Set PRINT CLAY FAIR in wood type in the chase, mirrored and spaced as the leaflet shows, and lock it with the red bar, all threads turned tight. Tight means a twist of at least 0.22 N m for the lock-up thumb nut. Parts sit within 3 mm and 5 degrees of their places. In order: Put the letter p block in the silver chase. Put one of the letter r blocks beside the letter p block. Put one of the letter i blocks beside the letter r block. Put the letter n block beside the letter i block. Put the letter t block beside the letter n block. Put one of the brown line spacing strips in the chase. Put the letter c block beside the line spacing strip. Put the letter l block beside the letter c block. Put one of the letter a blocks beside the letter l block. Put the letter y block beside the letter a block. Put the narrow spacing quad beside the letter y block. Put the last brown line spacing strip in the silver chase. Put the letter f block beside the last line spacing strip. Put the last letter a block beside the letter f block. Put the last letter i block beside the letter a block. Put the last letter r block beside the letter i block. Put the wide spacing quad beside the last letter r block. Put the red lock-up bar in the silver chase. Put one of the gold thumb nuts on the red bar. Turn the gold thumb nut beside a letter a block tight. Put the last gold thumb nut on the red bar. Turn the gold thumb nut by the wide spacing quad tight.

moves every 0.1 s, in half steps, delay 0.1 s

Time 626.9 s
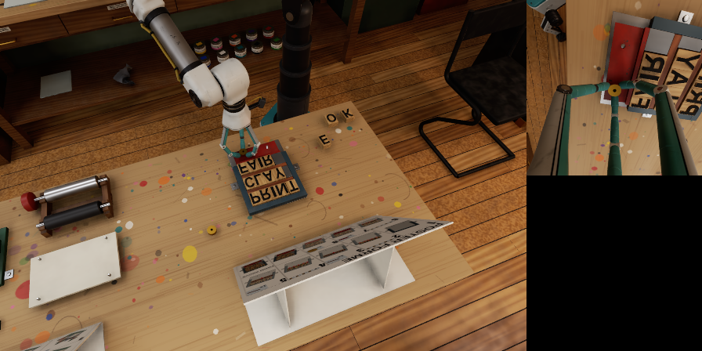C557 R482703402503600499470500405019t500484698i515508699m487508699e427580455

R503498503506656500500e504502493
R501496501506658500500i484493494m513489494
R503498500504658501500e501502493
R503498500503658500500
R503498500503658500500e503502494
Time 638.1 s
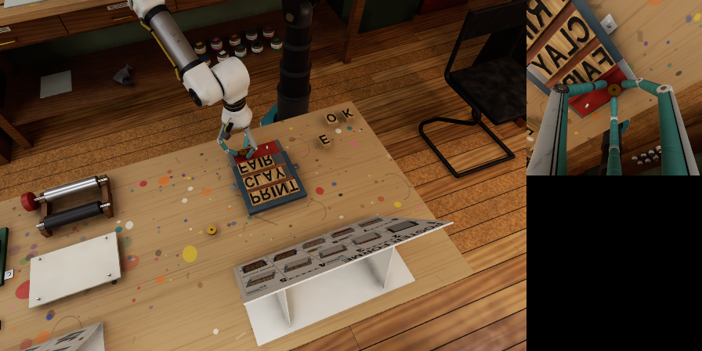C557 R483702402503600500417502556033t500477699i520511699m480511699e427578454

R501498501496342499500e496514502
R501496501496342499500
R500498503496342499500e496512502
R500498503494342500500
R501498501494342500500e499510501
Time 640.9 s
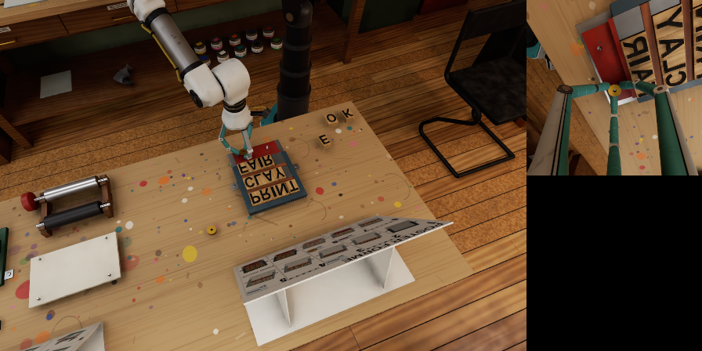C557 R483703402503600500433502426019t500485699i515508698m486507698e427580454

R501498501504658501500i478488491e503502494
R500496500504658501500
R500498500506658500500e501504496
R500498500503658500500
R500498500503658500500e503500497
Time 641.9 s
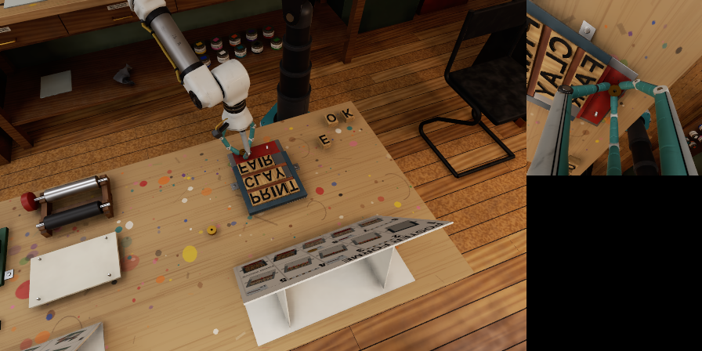C557 R483703402503600500482500598018t500485699i514508698m486507699e428578453

R500498503504658501500
R500498503504658501500e504498496
R500498503504658498500
R502498504504658498500e504494496
R502498504506658500500t500511496i485491494m515493494
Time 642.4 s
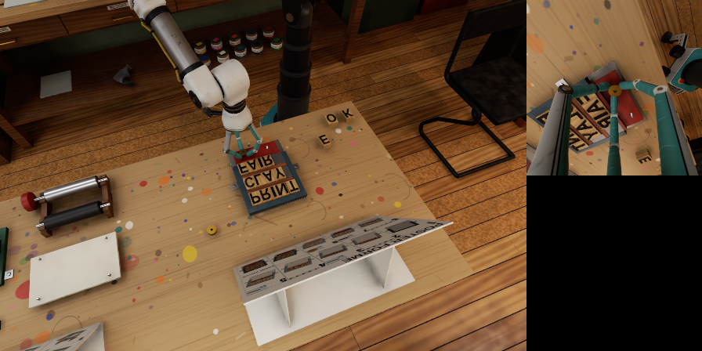C557 R482703402503600500586497551018t500485699i514508698m486508699e429576453

R502498504506658500500e505496491
R503498503506656500500
R503496503503636500500i483491494m515491494e503500494
R503496503503610500500t500511497i483492494m514491494
R503498503501570499500
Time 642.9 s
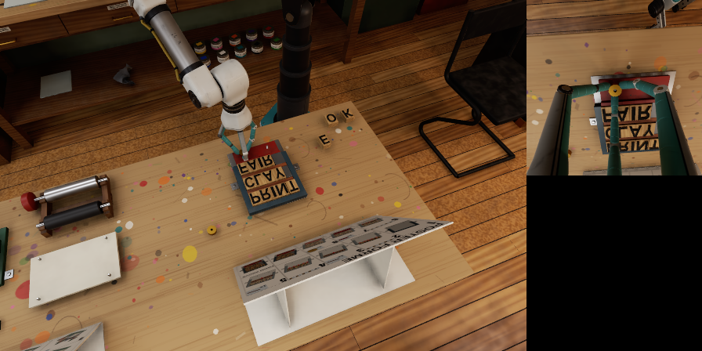C557 R482703402503600500589497454019t500485698i515508699m487508699e430575452

Rt500508498i487494496m510494496
R503494503500514500500t500503499i496498499m504498499
R503492503500500500500t500500499i501500500m500501500
R503490503499476501500t500499500i501501500m499501500
R503490503499448501500t500499500i501501500m499501500
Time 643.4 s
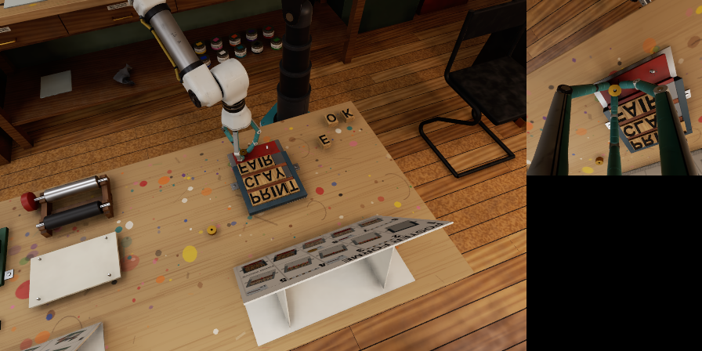C557 R482703402503600500581497442022t500483699i517508699m485509699e430574452

R501490501497408500500t500498500i502501500m498501500e496510504
R501494501497376500500t500497500m498502500e493516504
R501496501496356499500
R501498501494346500500t500498500i501501500m498501500e494518503
R501498501494344500500t500498500i501502500m498501500
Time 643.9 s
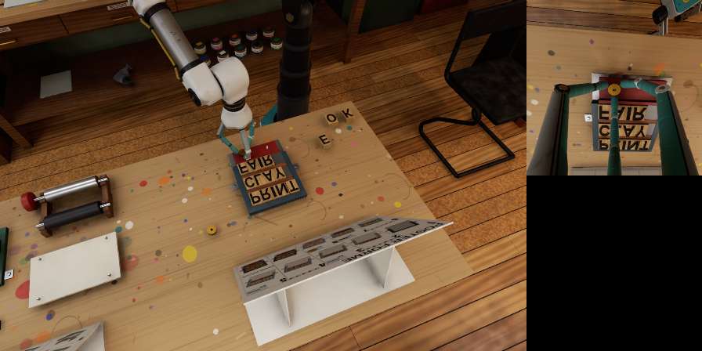C557 R483702402504600500599496511029t500479699i519510699m483511699e429575453

R501498501494342500500i501502500m498500500e497518500
R501496501496342502500t500498500
R501498501494342500500m499500500e497516500
R501498501494342500500
R501498501494342500500e497516500
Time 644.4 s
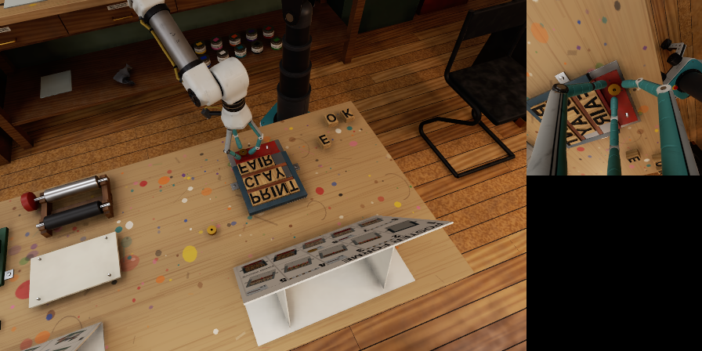C557 R483702402504600500535499594033t500477699i520512699m480512699e428577454

R501498501494342500500
R503498503494342500500e496516499
R503498503496342502500
R503498503494342500500e499514499
R501498501494342500500
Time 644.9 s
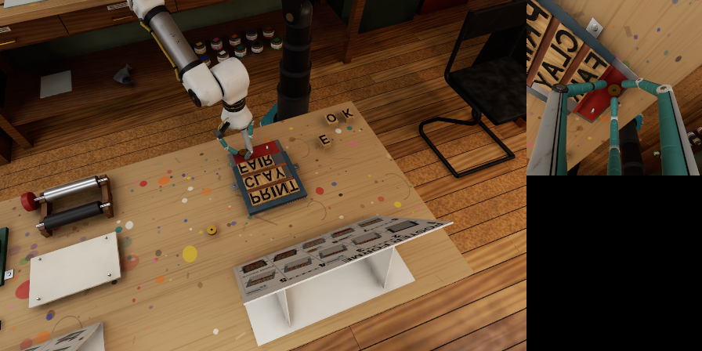C557 R483702402503600500424502565033t500476699i520512699m480512699e427579454

R500498503494342500500e497512503
R500496503494342500500
R502496504496342502500e497512500
R503498503496342502500
R501498501497342500500e499512499
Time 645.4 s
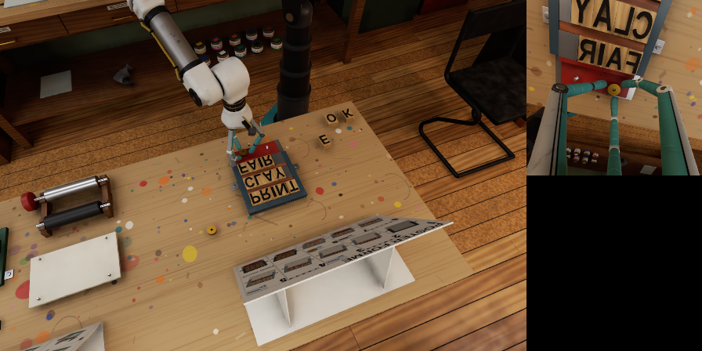C557 R483702402502600500408502461033t500476699i520512699m480512699e427580455

R501498501497342500500
R501498501496344499500e497512503
R501500501494346500500
R501504501494352500500e499512499
R501506501497382500500
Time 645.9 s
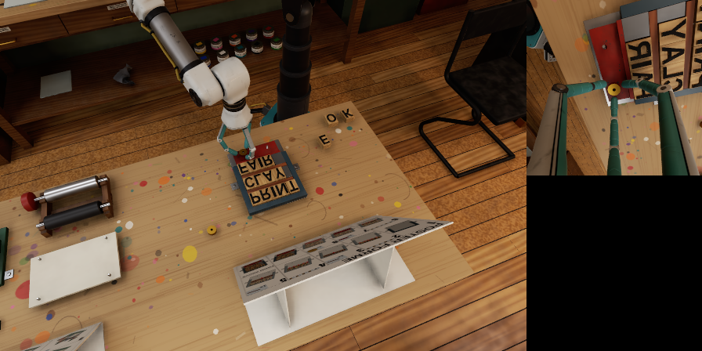C557 R482702402503600499492500400033t500476699i520512699m480512699e426581455

R501506501497418500500t500501500i499499500m502499500
R501504501500456500500t500503500i497498500m504498500
hold
Rt500503501i497498501m504498501
Rt500503501i497498501m503498501
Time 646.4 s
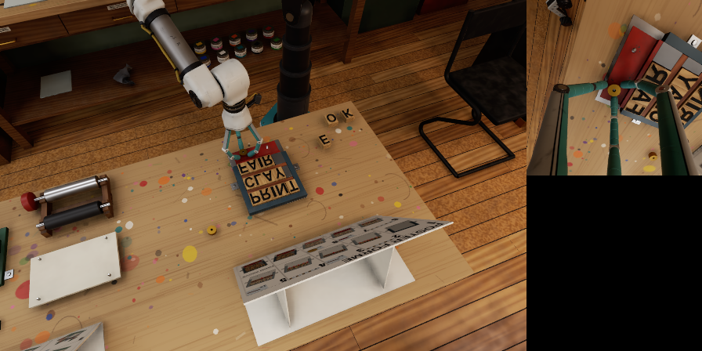C557 R482703402503600500528499404026t500480699i517510699m483510699e426582455

Rt500504500i497498500m503498500
Rt500503499i496498499m504498499
Rt500509497i487493495m512493496
Rt500516494i479488491m521488492
Rt500519493i475485489m524486490
Rt500518494
Rt500514495i479487491m519490492
Rt500511497i483489493m516492494
hold
R503498503t500512496i482489492m517492493
Rt500514495i479487491m520491492
Rt500516494i477486490m522489491
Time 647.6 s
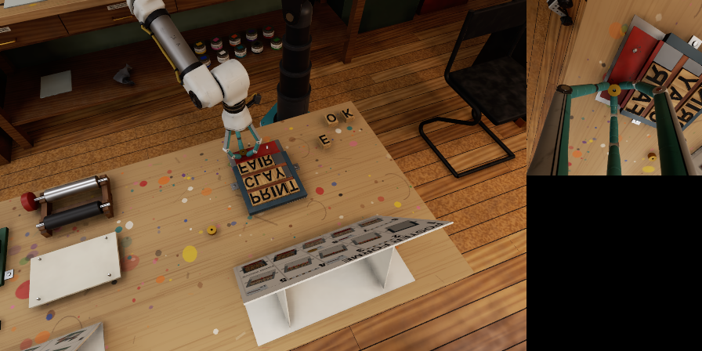C557 R482703402503600500528499404019t500484698i514508699m487507699e426582455

R503498503500512500500t500512496i482488492m518492493
R503498503500536500500t500514495i480487491m520491492
R503498503501572501500t500516495i477486490m522489491e500506497
R503498503503610500500t500517494i475486489m523488490
R503498503503636500500m522487490e501506496
R503498503504652498500
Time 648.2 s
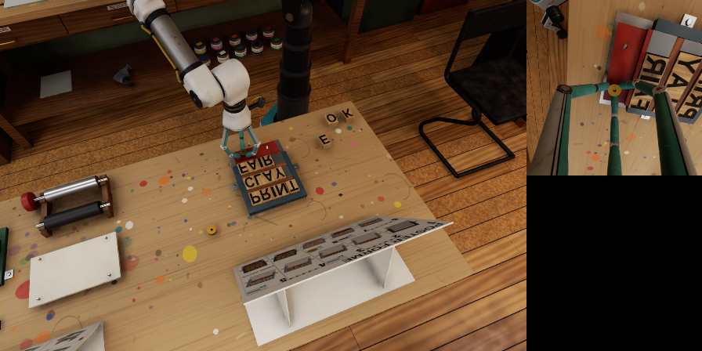C557 R482703402503600500487500401019t500484698i515507699m488508699e426581455

R503498503504656498500e501502496
R503498503506658500500t500515495i477488491m520488492
R503498503506658500500t500513496i480490492m517490493e504502493
R503498503506658500500t500515495i477490491m519488492
R501498501504658501500t500511497i481493493m514490494e503504494
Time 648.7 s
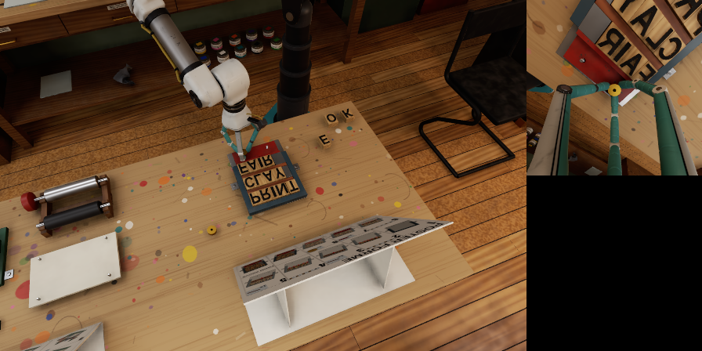C557 R482703402503600500406503466019t500484698i515507699m488508699e427580454

R501498501504658501500
R501498501506658500500e503502494
R501498501504658498500m515492494
R501498501504656498500e504502496
R501498501504652501500
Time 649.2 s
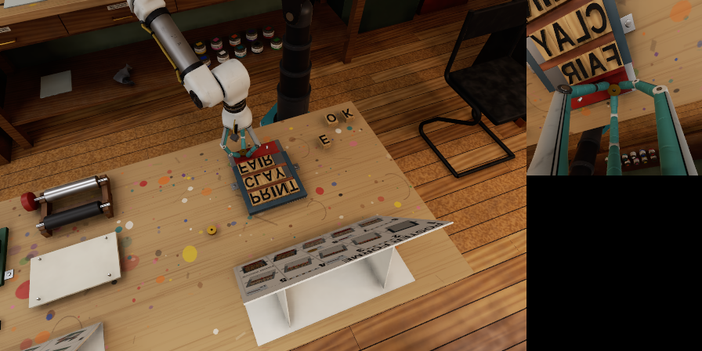C557 R483703402503600500427502569019t500483699i515507699m487508699e427579454

R501498501504630501500t500513496i480493493m515489494e503504494
R501498501503592500500t500512496i481494494m514489494
R500498503501554499500t500514495i478493492m516487493
Rt500516495i475493491m517485492
R500498503t500518494i472492490m519483490
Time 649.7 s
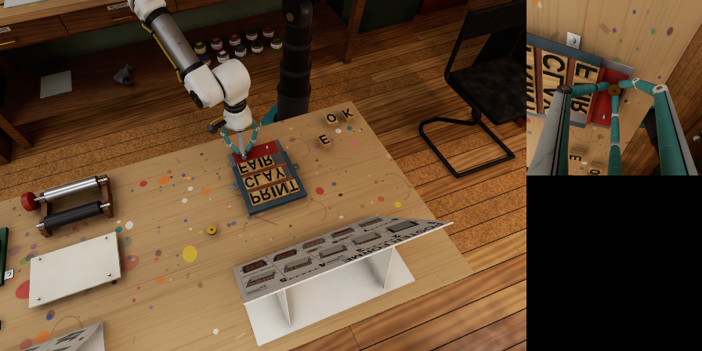C557 R483703402503600500491500600019t500483699i515505698m488510699e427579454

R503498503500504500500i473493491m520482490
Ri473494491m520481490
R503498503
hold
R503498503500502500500t501519493i471494489m522479488
R503498503500514500500t501521492i469494488m524477486
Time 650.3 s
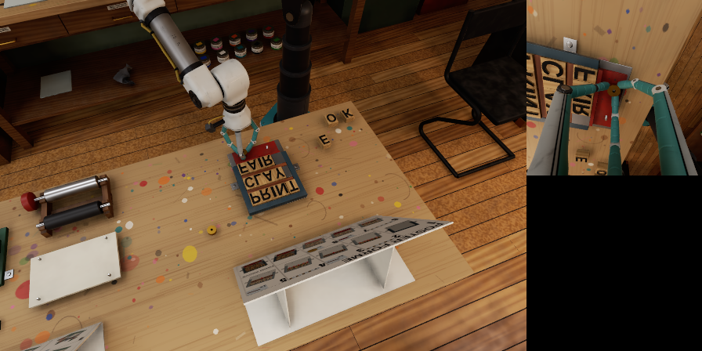C557 R482703402503600500493500600018t500484699i514505698m488509699e427579454

R503498503501530501500t501521492i468494487
R503498503503546500500t501522492i466493487m526475485
R503498503503556500500t501523491i465493486m527474484
R503498503501558499500t501524491i464494485m527472483e501506499
R504498501500554500500t501523491i464496486m525472484
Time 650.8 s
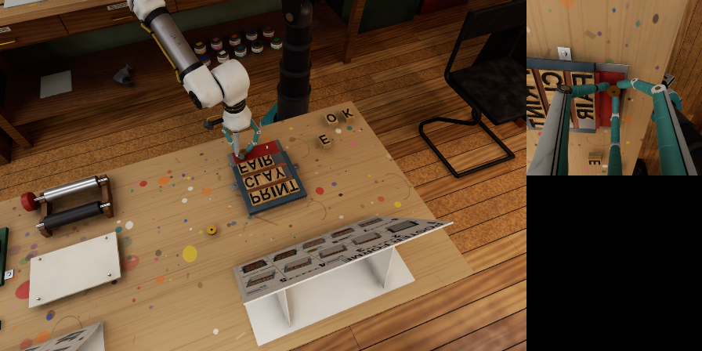C557 R482703402503600500518499598017t500484698i514503698m488511699e428578453

R504498501500538500500t501523492i464498486m524470484
Rt501522492i463500486m523469484
hold
Rt501522492i463501486m522467484
hold
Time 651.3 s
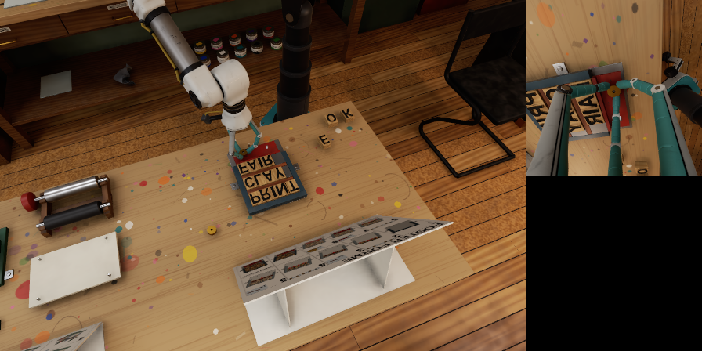C557 R482703402503600500537499593017t500485698i514503698m489511699e428578453

Rt501522492i463503487m521466484
R504498501500510500500
R504498501500522500500t501522492i463504486m521465483
R504498501501532499500
R504498501501538499500
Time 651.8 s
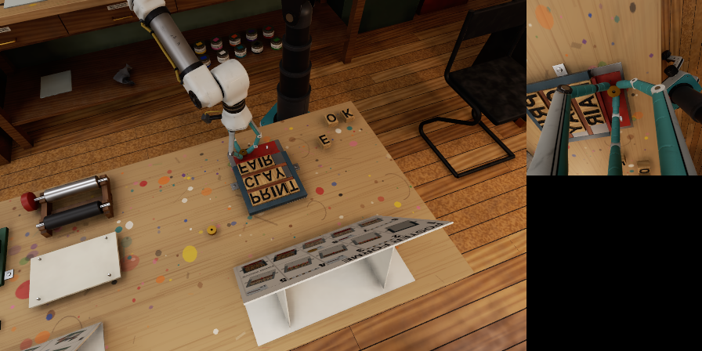C557 R482703402503600500544499590017t500485698i513504698m488511699e428578453

R506498500501536499500t501523492i462503486m523463482
R506498500500524500500e500508494
hold
hold
Rt501522492i463503487m522465483
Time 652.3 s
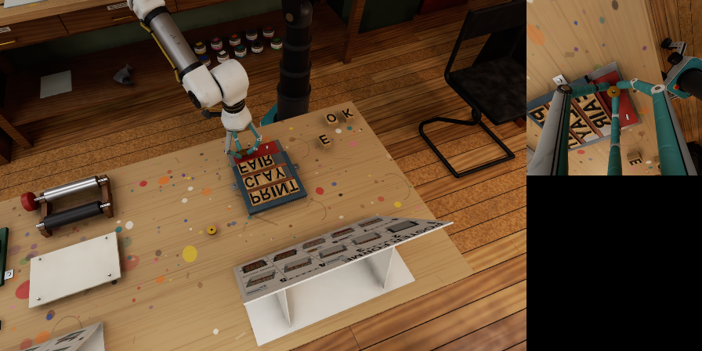C557 R482703402503600500557498582017t500485698i513503698m487510699e428578453

hold
R506498500500504500500
R506498500500514500500
R506498500500524500500
R506498500500524500500
hold
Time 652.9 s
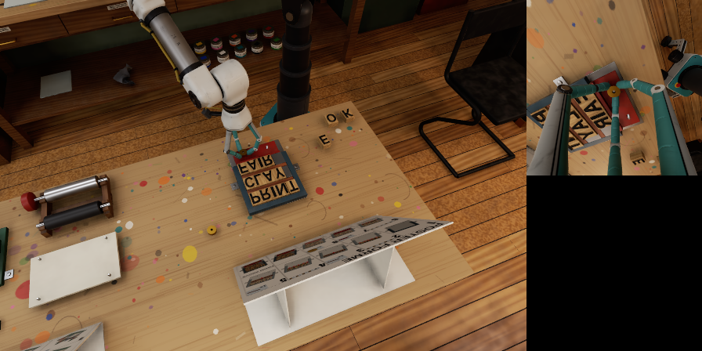C557 R482703402503600500562498578017t500485698i514503698m487511699e428578453

hold
hold
hold
R506498500500488500500t501511496i482498494m514485493
R506498500499474499500t500501500i500500501m500500501
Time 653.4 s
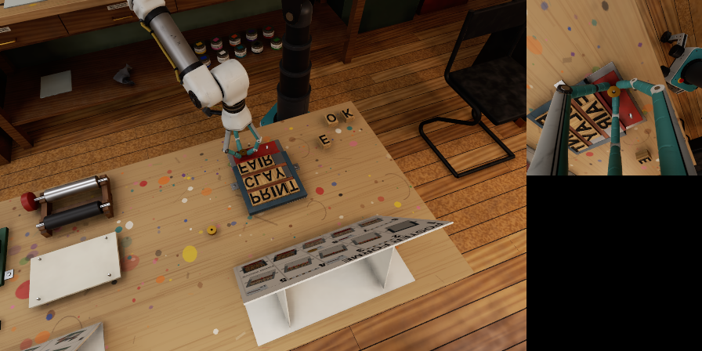C557 R482703402503600500563498578018t500484698i514502698m488511699e428578453

R506498500499474499500t500499500i500501500m499500500
R504498501t500499500i501502500m498500500
Rt500498500m498500500
Rt500498500i501502500m497501500
Rt500494500i505507500m494502500
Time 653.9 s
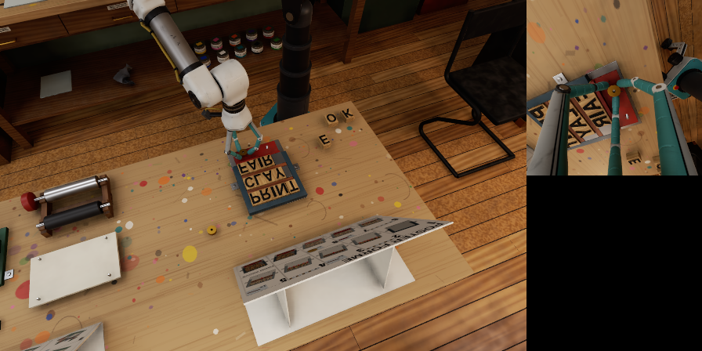C557 R483703402504600500555498583025t500480698i518503698m485513699e428577453

Rt500494501i506510501m494501500
Ri505511501m496500500
Ri502505501m498499500
Rt500498501i499500500
Rt500497501
hold
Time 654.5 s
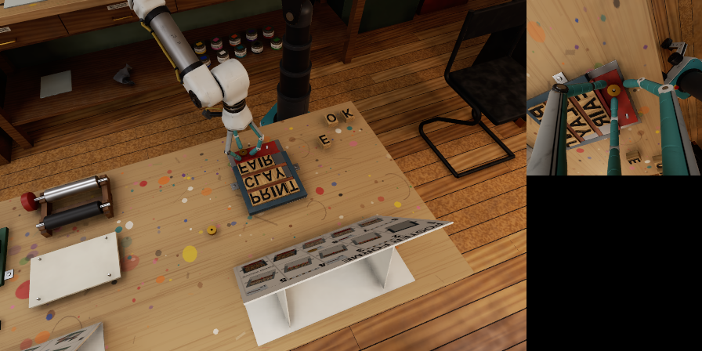C557 R483703402504600500555498583036t500476699i521513699m479513699e428577453

hold
R501490501t500497501
R501480501t500496501e496504507
R500464497500496500500t500498500e493500513
R498454490500490500500t500501499m499500500e493500513
R491458469499470501500e499506501
R483472440499448501500e508514483
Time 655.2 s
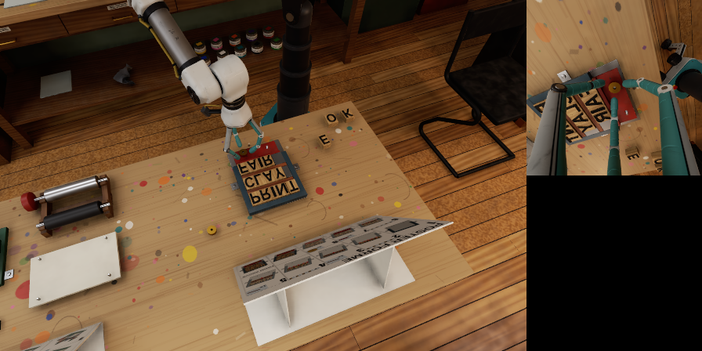C557 R482698401504600500552498585038t500474699i521513699m479513699e427577456

R473486403499416501500t500501500e517530461
R464494375497394503500e525540447
R461496358497378503500e535550434
R456498351497370503500e543552428
R456498348496366502500e554552419
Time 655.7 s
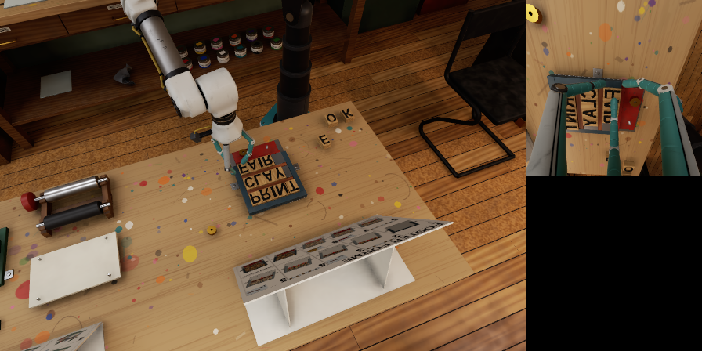C557 R475696376502600501482499598037t500475699i521513699m478513699e432584446

R456498348496366502500e566552413
R458498350496366502500e578550409
R459502357497372503500
R466504376496388502500
R472506405496412502500
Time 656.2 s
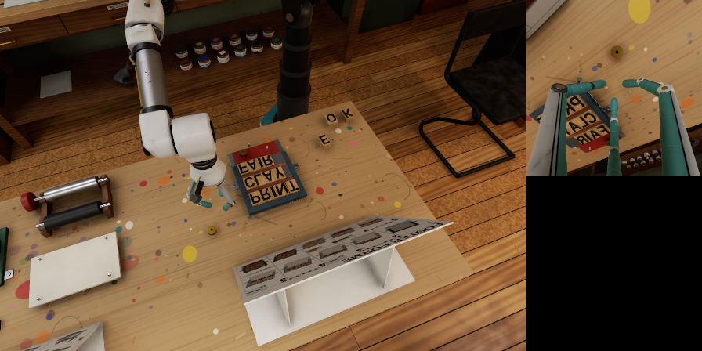C557 R466697346501600502412500547037t500475699i521513699m478513699e446593429

R481506441496442502500
R489502471496468502500
R498500490
hold
R502496504499498501500
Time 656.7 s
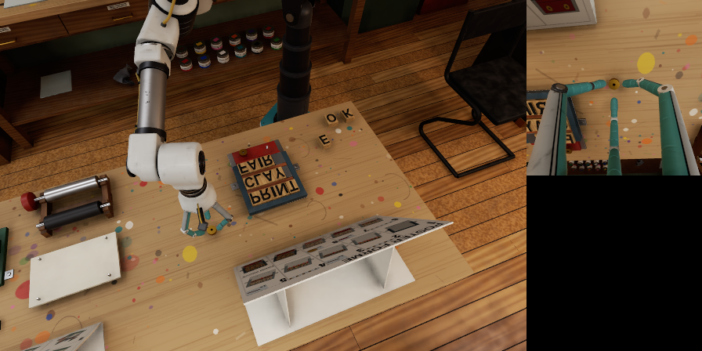C557 R463698338500600501403500523037t500475699i521513699m478513699e453596423

hold
hold
hold
hold
R500504508500502500500
R502514510
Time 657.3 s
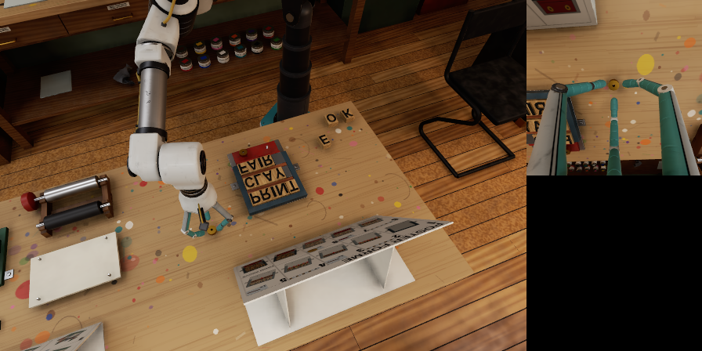C557 R463698338500600500403500522037t500475699i521513699m478513699e453596423

R500528511
R502538510500502500500t500502500i498499500m502499500
R502538510t500504500i496498500m504498500
R502530507t500504500i496498500m504498500
Rt500504500i497498500m504498500
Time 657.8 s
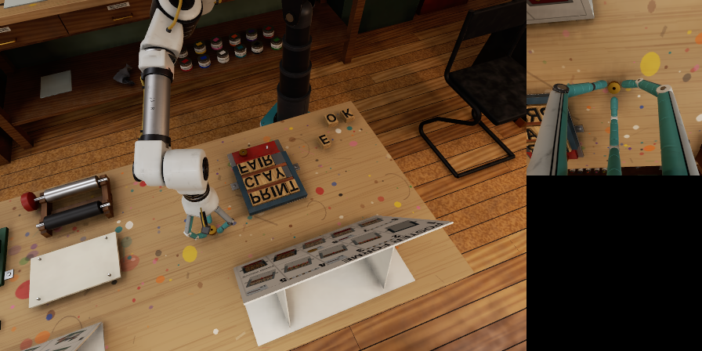C557 R463705338500600500403500523030t500479699i518511699m482511699e455597422

Rt500504500i497497500m504498500
R502496507t500503499i495497498m505497498
R502488507t500514495i482490493m518490493
R503468506t500523491i472484487m528484487
R503446506t500526490i468481485m532482485
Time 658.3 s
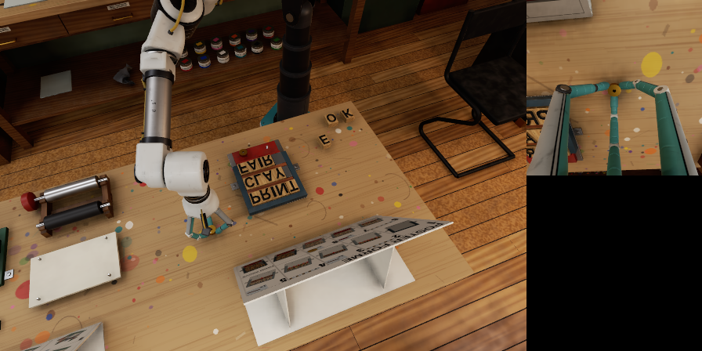C557 R463705338500600500403500523019t500484698i514509698m487507698e454597422

R502440507i466480484m533482484
R500444508i466479483
R502462507i467479484m532483485
R500476506t500522492i469480485m531484485
hold
